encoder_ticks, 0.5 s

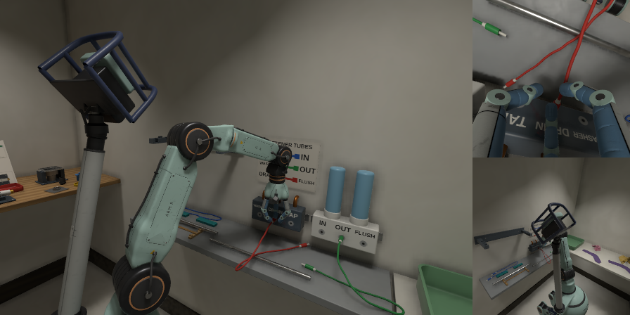R joints 23 5 89 7 69 -105, 455 -165 143, 7 0 -100, 17 98 1, 26, tips 0 -21 146, 19 11 147, -18 11 147. Torso joints 74. Base. Camera -346 -463 542, 84 51 -19, 52 -85 4
2310,2110,3065,2129,2838,857,26,0,-21,146,19,11,147,-18,11,147,74,0,0,2048

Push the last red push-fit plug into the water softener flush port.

2346,2161,3006,2147,2878,1063,27,0,-21,146,19,11,146,-17,10,146,74,0,0,2048
